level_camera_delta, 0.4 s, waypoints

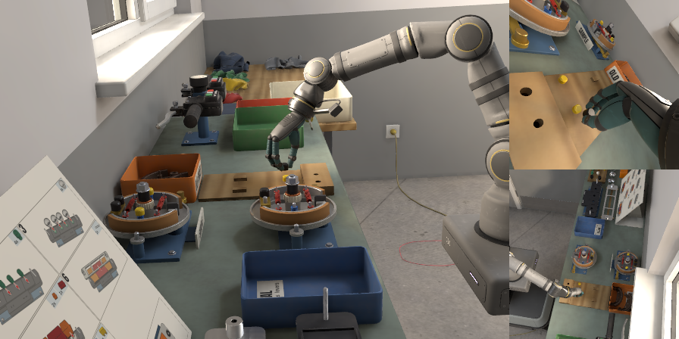R 45 422 1205, 0 100 0, -91 1 -41, 11, tips 13 28 105, 20 52 105, 6 51 105. Base. Camera 463, -2 34 94, 100 5 0

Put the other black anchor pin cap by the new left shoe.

R482463401500479500489t500509497i499497499m500496498
